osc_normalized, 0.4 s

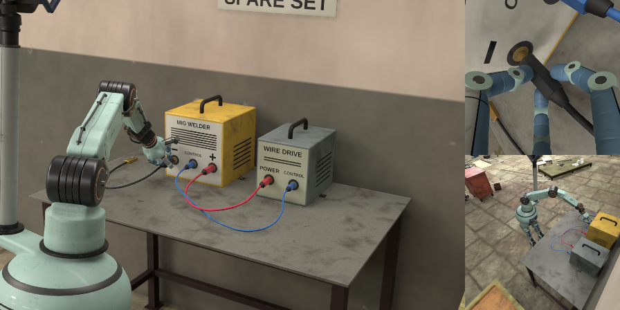R 706 376 81, 68 10 -72, -72 -9 -69, 23, tips 0 -20 145, 18 8 145, -17 8 145. Camera -904 -1107 840, 77 56 -32, 59 -80 2

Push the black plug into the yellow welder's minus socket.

[0.022, 0.003, 0.000, -0.006, -0.013, 0.000, 0.90, 0.000, 0.067, -0.038, -0.070, -0.040, -0.075, 0.076, -0.040, -0.080]
